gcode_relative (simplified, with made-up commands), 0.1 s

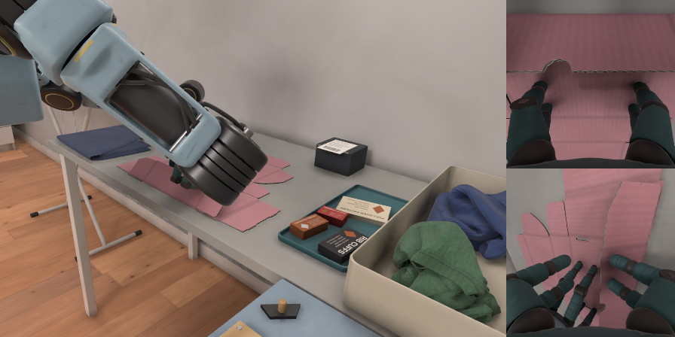R 455 -73 52, 49 0 -87, -87 0 -49, 46, tips 19 -31 115, 19 31 115, -19 30 114, -19 -31 115. L 490 30 14, 1 0 -100, -1 100 0, 112, tips 18 67 131, 19 -68 130, -19 -68 131, -19 67 131. Base. Camera -69 -676 404, 70 61 -38, 67 -74 5

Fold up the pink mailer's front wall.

T1 G91 G1 X-6.5 Y-6.9 Z11.6 A0.9 B1.0 C-3.5 S64.7
T1 M100 (thumb) 0.0 -7.2 7.5
T1 M100 (index) 0.0 11.5 8.4
T1 M100 (middle) 0.0 11.9 8.8
T1 M100 (ring) 0.0 -10.5 8.1
